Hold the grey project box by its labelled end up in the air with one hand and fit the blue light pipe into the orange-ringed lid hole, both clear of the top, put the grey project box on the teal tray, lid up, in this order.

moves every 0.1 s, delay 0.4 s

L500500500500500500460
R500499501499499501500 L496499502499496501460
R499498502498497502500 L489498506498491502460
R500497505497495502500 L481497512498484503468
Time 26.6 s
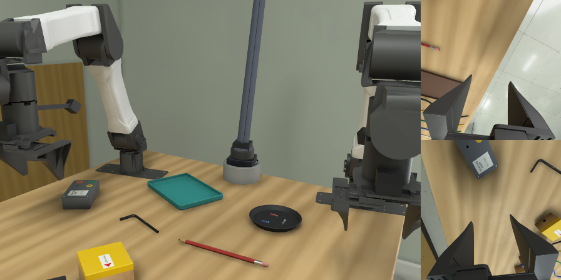C516 R420569420502600502595499468075 L559571374499600501595501469075

R500496509497493503500 L474496519498479504500
R501494512497491503500 L466493525497475505500
R501494513496490503500 L461492531497472505500
R502495515496490503500 L459493534498470505500
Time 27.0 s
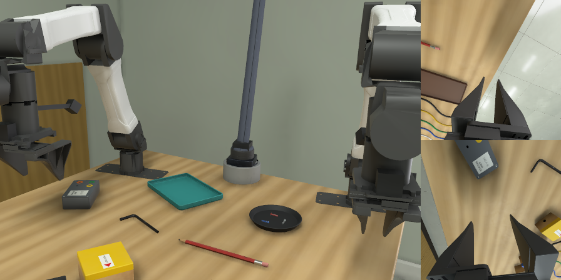C516 R420570421502600502595499469075 L558572376499600502597501476011

R503498516497490502500 L460496536499468505500
R503499517497490502500 L461498535499467506500
R503499516497489502500 L463498535500466506500
R502499515496489503500 L465497534499466506500
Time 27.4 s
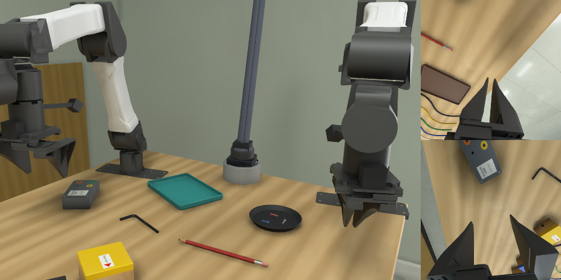C516 R421569425501600501597499475075 L550571384497600501600503493011

R502499515496489503500 L465496532499466507500
R502499515495489503500 L467496531500467507500
R501500514495490503500 L468496529501466507500
R501501514495490503500 L470498528501467507500
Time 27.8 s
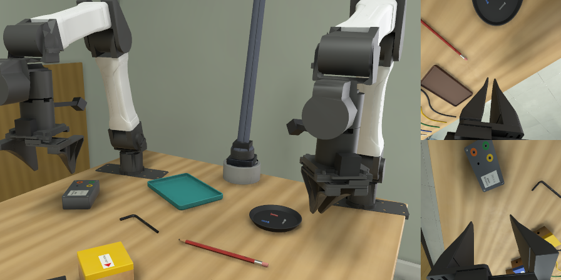C516 R422570431501600500598499482075 L541572396494600501598505519011

R501502513495490503500 L472499528502467508500
R502504513495489503500 L476501529503467508500
R502505514496489503500 L479502529503468507500
R501507514496490503500 L483506529504469506500
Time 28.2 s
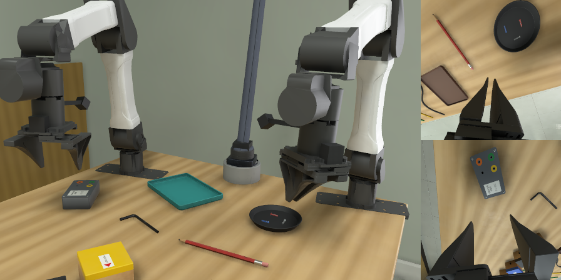C516 R423570436500600497600500491075 L532572407490600499588509547011

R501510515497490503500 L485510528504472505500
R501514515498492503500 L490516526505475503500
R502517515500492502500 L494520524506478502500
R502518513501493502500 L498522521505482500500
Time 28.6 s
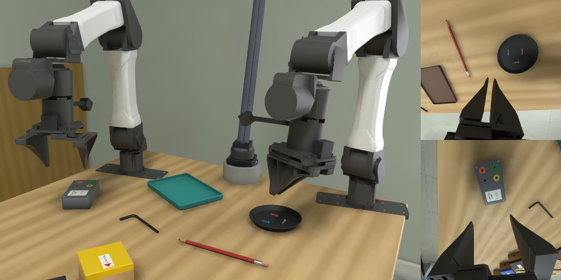C516 R425572441499600496600501498075 L528573415487599500575510565011

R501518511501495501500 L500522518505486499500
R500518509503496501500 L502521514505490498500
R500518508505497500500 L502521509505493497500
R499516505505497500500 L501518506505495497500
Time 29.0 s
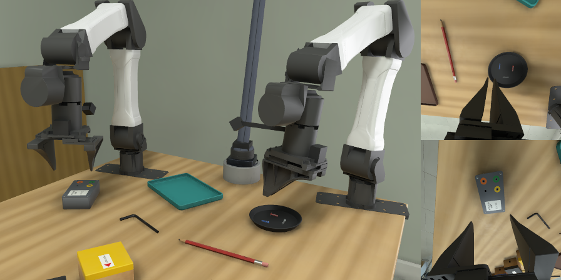C516 R426577447499600498600501504075 L528580425489599503561504580011

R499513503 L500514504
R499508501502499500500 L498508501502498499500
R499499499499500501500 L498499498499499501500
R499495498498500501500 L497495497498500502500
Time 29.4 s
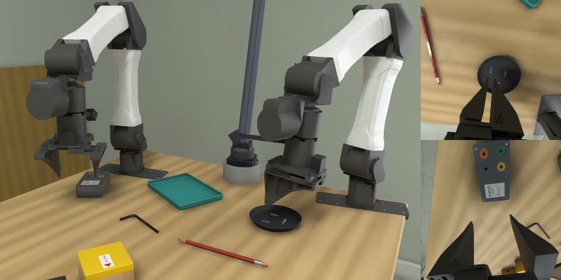C516 R426581449500600501600500506075 L530585427492599507556499583011

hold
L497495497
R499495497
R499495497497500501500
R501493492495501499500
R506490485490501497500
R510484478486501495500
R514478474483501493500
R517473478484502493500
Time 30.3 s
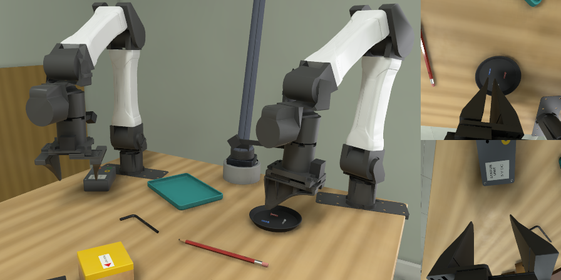C516 R427582449501600502600499506075 L530586427493599507555498583011

R519471489488503493500
R518477509496504495500
R514486531507505497500
R510495547517506499500
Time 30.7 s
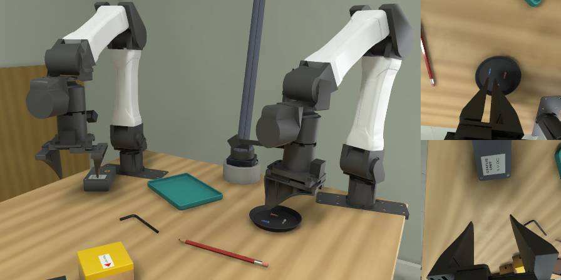C516 R429577445506599491600495506075 L530586427493599507555498583011

R507503556525506501500
R504508561530505503500
R501508561532504505500
R498508555531503506500
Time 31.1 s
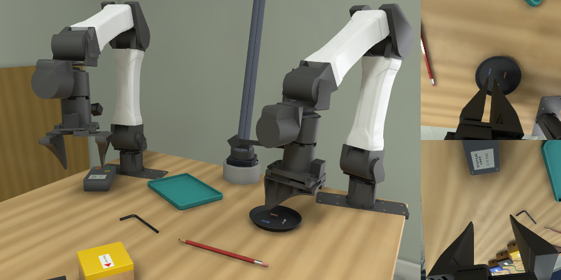C516 R432573448508599490600493503075 L530586427493599507555498584011

R496509547529503506500
R495511535523502506500
R494513523517501505500
R495513515512501504500
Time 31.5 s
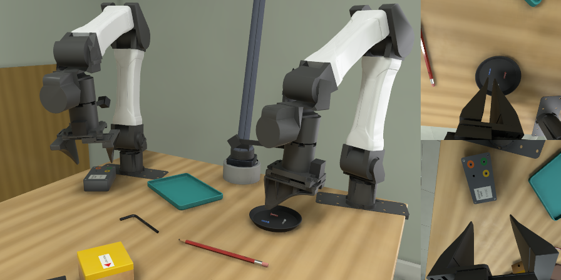C516 R433576463506599515600495497075 L530586427493599507555498583011

R496511509509500503500
R496509505
hold
R498503501501500502500
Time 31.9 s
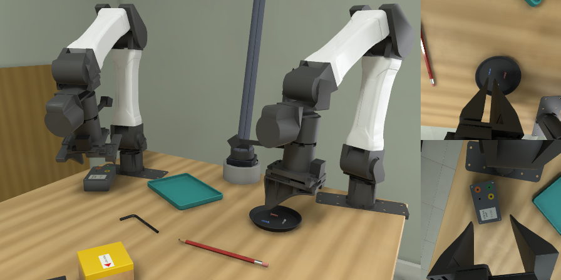C516 R432579471503594534600499496075 L530586427493599507555498583011

R498499499499500501500
R498498499498501501500
hold
hold
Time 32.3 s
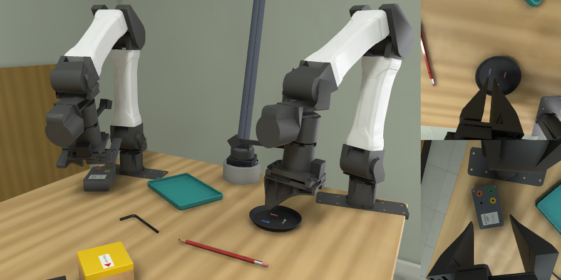C516 R431580472502593537600499495075 L530586427493599507555498583011

R498503499499500502500 L499505496497499499500
R497508500500500503500 L501513495496498496500
R496513499500500504500 L502519495495498495500
R496517499 L503523496496498493500
R496522498501501504500 L504524499497498493500
R496525497 L504520500498499493500
R497527498 L502515500
R498527500500500503500 L502511500
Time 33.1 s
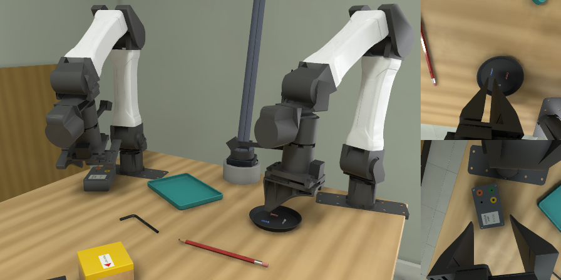C516 R431582472501593537600501496075 L530589427495600505554499584011

R499525501500500502500
R499522502501500502500
R499518502 L500502500499500500500
R499513501501500502500 L498498499499500501500
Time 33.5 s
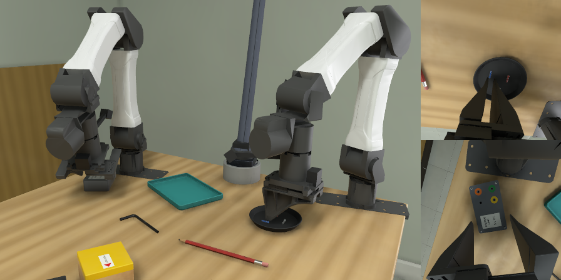C516 R431589472500592538600502495075 L531593427500600503554497584011

R499509501 L498497499
R499506500
R499502498499500501500
R499500497498500500500
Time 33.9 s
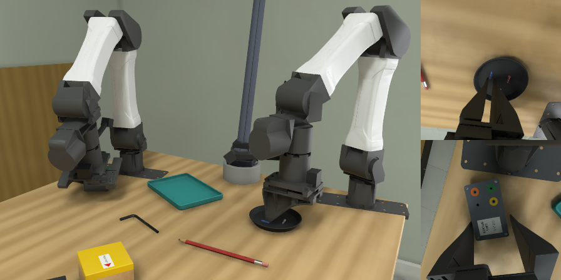C516 R431593473500592539600502495075 L531593426500600503554497584011

R499499497
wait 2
L498500498499500500500
L498503497
L498504497
L498505496498500499500
L498507497499500499500
L498508497499500498500
L498509497500500498500
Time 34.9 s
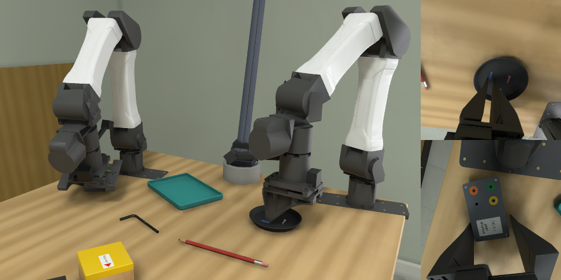C516 R431593472500592538600502495075 L531593426500600503554498584011

L498509498500500498500
L498507498500500498500
L498506498
L498505499500500499500
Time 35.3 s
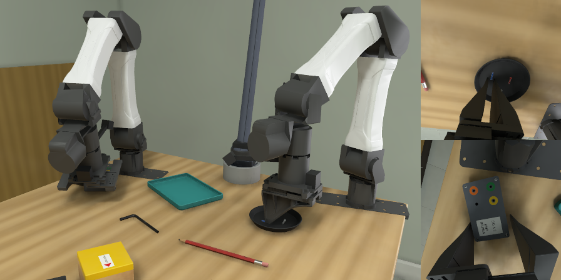C516 R431593472500592538600502495075 L530594426501600503554497584011

L498503500500500500500
L498502501
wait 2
R500499497499500500497 L498503500500500500497
hold
R499499497499500500497 L499503500500500500497
hold
R499499497499500500497
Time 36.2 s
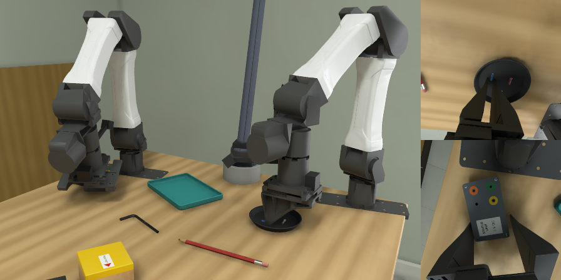C516 R431593472500592538600502495073 L530594426501600504554496584011

hold
R500499497499499500497
L499503501500500500509
R499499497499500500497
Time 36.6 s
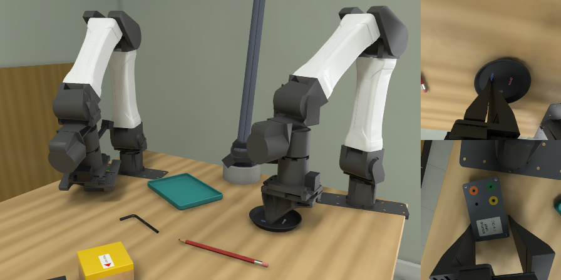C516 R431593472500592538600502495066 L530594426501600503554496584003

hold
R499499497499500500497
hold
hold
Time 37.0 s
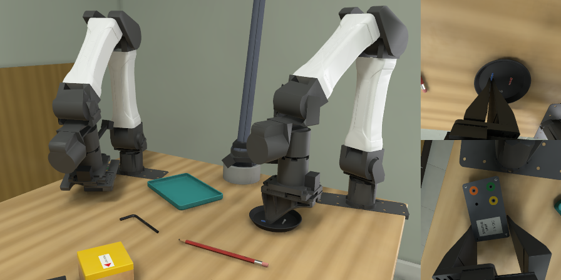C516 R431593472500592538600502495061 L530594426501600503554497584003

R500499497499500500496
R500499497499500500509
hold
hold
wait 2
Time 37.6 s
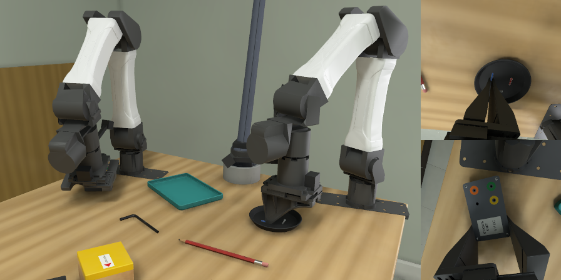C516 R431593472500592538600502495060 L530594426501600503554497584003

R500493499499500500490 L500497502500500500490
R500487500 L501491502499500501500
R501480500500500500500 L501484503498500503500
R501474500 L502477503496500505500
R500470499499500500500 L502472502495500506500
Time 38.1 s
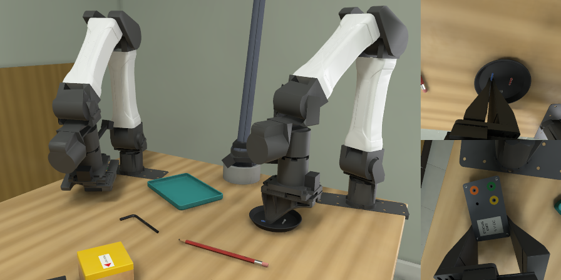C516 R431593472500592538600502495060 L530594426501600503554497584003

R500470499499500500500 L502472503495500507500
R500473500499500500500 L503477504496500505500
R500478500499500500500 L503483504497500504500
L503489503
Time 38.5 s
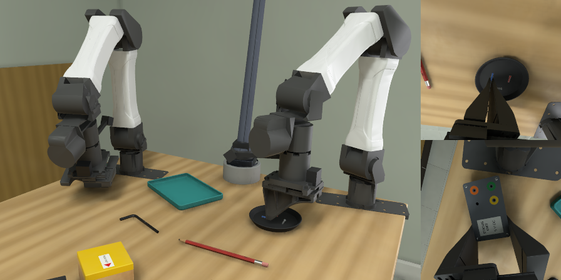C516 R431589472500593537600502495060 L530590426497600500554501584003

hold
R500492501
hold
R501494499 L501498501499500500500
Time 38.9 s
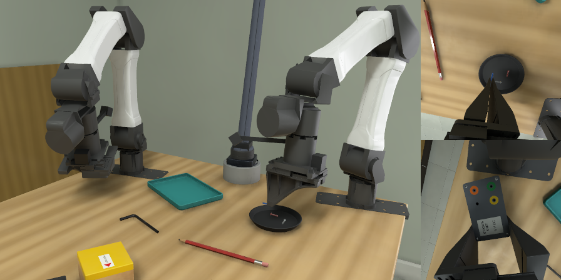C516 R430583471499593536600503495060 L531584426491600496554508584003

R504496497499503500500 L498498497496503499500
R509498494499507499500 L495498493493507499500
R513498490499511499500 L492497491489512498500
R517497486499514498500 L490496489486517497500
R521496483499516498500 L486494489483521497500
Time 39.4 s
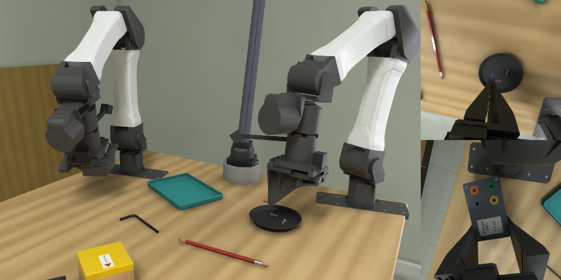C516 R431583472500593537600502495060 L531584426491600496554508584003

R523495482499517497500 L485494488482523496500
R526493482499518497500 L485493489481524496500
R527491481500519497500 L484492489480525495500
R528490481501520497500 L484491489479525495500
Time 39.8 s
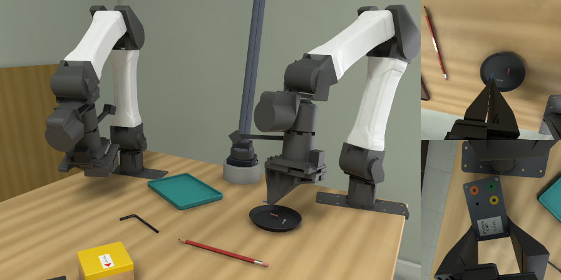C516 R433583469503594535599502486060 L530584426493599489563513576003

R529490480502520496500 L483490489479525494500
R530489481503521496500 L482488488479524494500
R531488482503521496500 L481487488479524494500
R532486482504521496500 L480485489478524494500
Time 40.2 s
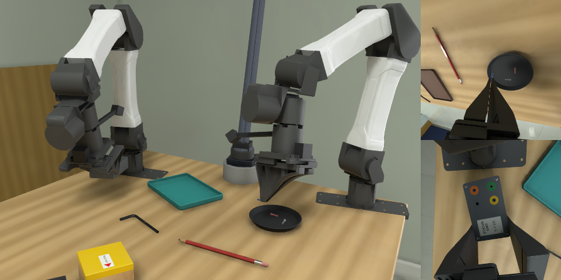C516 R439581463510594532596500472060 L526582425493597475579520558003

R532485482504521496500 L479484490478524494500
R532485481505521495500 L479483491477523494500
R532486480506522495500 L479482492477523494500
R532487480507522495500 L478480493477522494500
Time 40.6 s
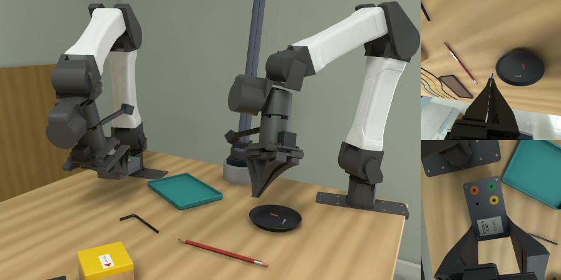C516 R446579458517594529590497457060 L522579424491592461591524535003

R532488479507522494500 L478479494476522494500
R533488479508522494500 L476477494476521494500
R534488477508522494500 L476476495475520494500
R535489474507522494500 L476474496475520493500
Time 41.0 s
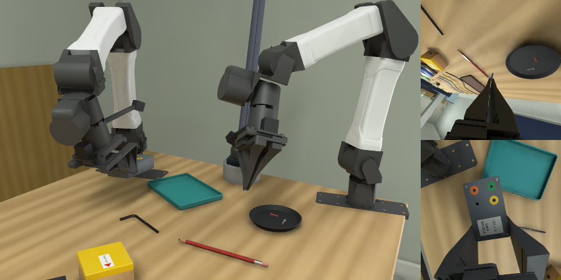C516 R454576451525593528580496440060 L516575424484583446597523507003

R536491471507523493500 L476472498474519494500
R536493470507523493500 L475470499474519494500
R536495469508524492500 L475468500473518494500
R536496468509524492500 L475466502472517494500
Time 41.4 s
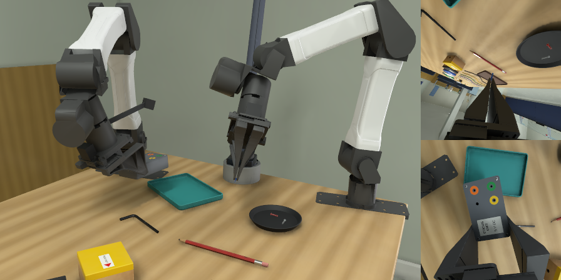C516 R461574446533590527570496429060 L511570425477574436597518486003

R537497466509524491500 L474464504472516494500
R537496465510523491500 L474463507472515494500
R538496464510522491500 L474463509472514495500
R537493464509521491500 L478469510473513494500
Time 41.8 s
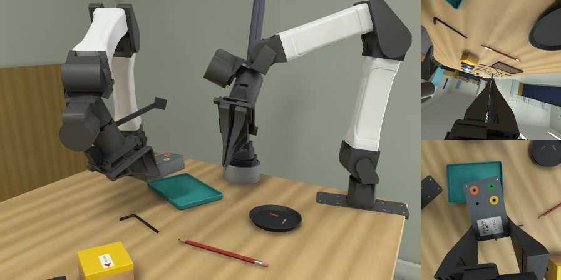C516 R471573439543586527554499416060 L505562428467559426593505463003

R535491465507519491500 L483477509475511493500
R531487469505516491500 L487485506478509493500
R527484473503513492500 L490490503482506494500
R521480478500509493500 L494496500486504495500
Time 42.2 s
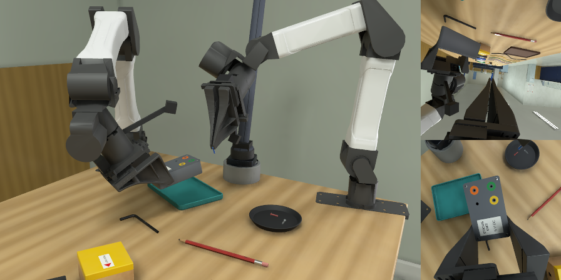C516 R479573432552582526540504408060 L499555431459545421587493451003

R516477484497507494500 L498500498489502496500
R512481489
L499502498
R505491497499502498500 L499498499497500500500
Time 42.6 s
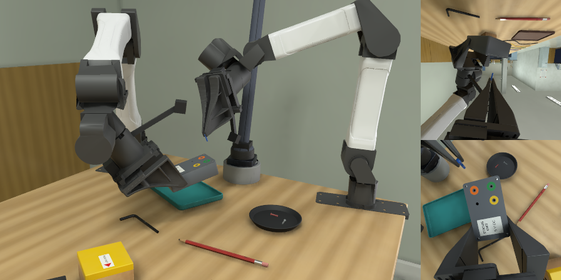C516 R486569425559578521529504404060 L496551434453533418581480446003

R502496500501501498500 L499495499499500502500
R502497501 L499495500
hold
R502497501
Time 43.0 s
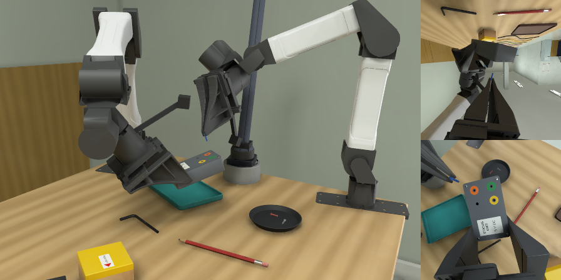C516 R487568424560577520526505404060 L496551433453531417581477446003

hold
R503496502 L500495500
R504490503501500497500 L502496498499499500500
R505484505501501496500 L504496497498498500500
R506480507502501495500 L505496497497498499500
R507477508502501494500 L506495496
R507475508502501494500 L506496496497498499500
R507475507501501494500 L506496496497498498500
R506477506
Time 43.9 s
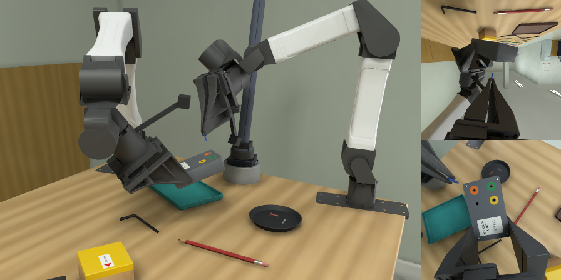C516 R487567425561576522526507404060 L496551433453530417581477446003

R506479504499501495500 L506497497497498498500
hold
R505485502
R504490501 L503497499499499500500
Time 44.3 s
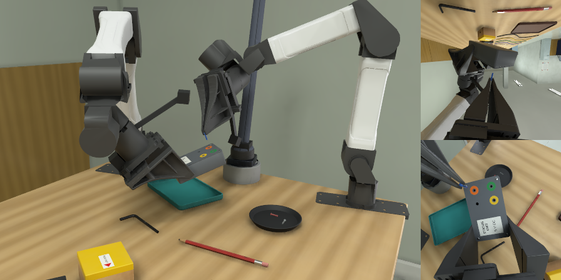C516 R488565426563574523526509404060 L496550432454530416581476447003

R503494500499500498500 L501497500
R503495499 L501497500500500501500
R503495500499500499500
hold
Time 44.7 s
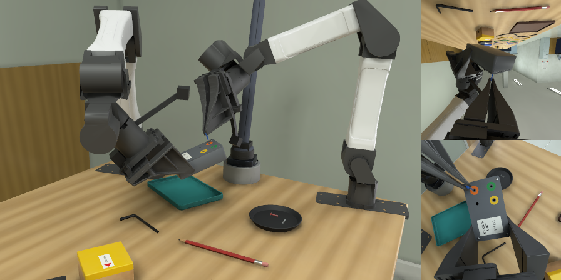C516 R488564427564574523526508404060 L497550432455529416582475448003

hold
R504493500499500497500 L502498500500500500500
R505492500498500496500 L503498500
R505492500498499495500 L504499500500499499500
R506491500
R506491500498499494500 L505500500
L504499500
hold
R505492500
hold
R504493500499500496500 L503498500
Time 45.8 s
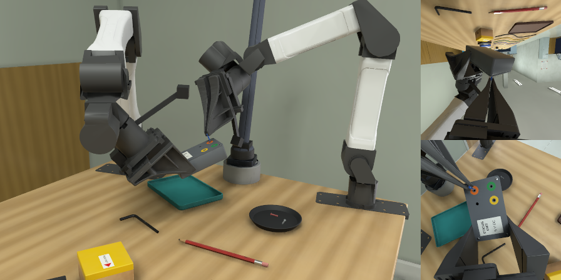C516 R488563427565572523526507404060 L498551432455530416581474448003

hold
L502498500500500500500
R503495500499500498500 L502497500
R502496500 L501496500
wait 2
L501498500501500500509
L502500500
L503502500502501499500
L503504501503501498500
